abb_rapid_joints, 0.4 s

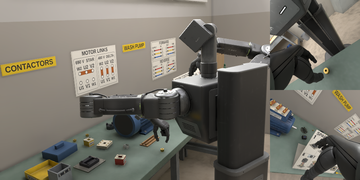R joints 170 74 -133 134 -84 81 -124, 382 -266 302, 0 0 -100, 100 0 0, 81, tips 13 -10 103, 18 89 104, 3 90 105, -11 90 102, -24 88 86. L joints 89 47 -103 132 116 -66 -74, 259 92 59, 0 0 -100, 86 50 0, 19, tips 13 -17 104, 13 -61 105, 5 -37 62, -8 -34 56, -18 -33 50. Torso joints 641. Base. Camera -687 822 599, 82 -52 -23, -55 -84 -7
T_ROB_R: MoveAbsJ [169.6,74.0,-133.4,134.3,-83.6,81.2,-124.4], vmax, fine, tool0;
T_ROB_R: g_MoveTo 80.6;
T_ROB_R: Set_thumb [12.6,-10.4,103.3];
T_ROB_R: Set_index [17.7,89.0,104.3];
T_ROB_R: Set_middle [3.3,89.6,105.3];
T_ROB_R: Set_ring [-10.5,89.9,102.2];
T_ROB_R: Set_little [-23.7,87.9,85.8];
T_ROB_L: MoveAbsJ [89.1,46.9,-103.2,132.4,116.1,-66.2,-74.3], vmax, fine, tool0;
T_ROB_L: g_MoveTo 19.2;
T_ROB_L: Set_thumb [12.7,-17.3,104.4];
T_ROB_L: Set_index [13.0,-61.5,105.1];
T_ROB_L: Set_middle [5.5,-36.6,62.1];
T_ROB_L: Set_ring [-8.2,-33.8,55.7];
T_ROB_L: Set_little [-17.6,-33.0,49.9];
Set_torso [640.7];
Set_base [0.0,0.0,0.0];

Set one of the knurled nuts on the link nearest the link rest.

T_ROB_L: MoveAbsJ [86.2,46.7,-105.2,131.4,112.4,-64.6,-75.5], vmax, fine, tool0;
T_ROB_L: g_MoveTo 19.5;
T_ROB_L: Set_thumb [12.8,-17.1,104.4];
T_ROB_L: Set_index [12.5,-61.5,105.2];
T_ROB_L: Set_middle [5.4,-37.1,62.4];
T_ROB_L: Set_ring [-8.3,-33.8,55.8];
T_ROB_L: Set_little [-17.6,-33.0,49.2];
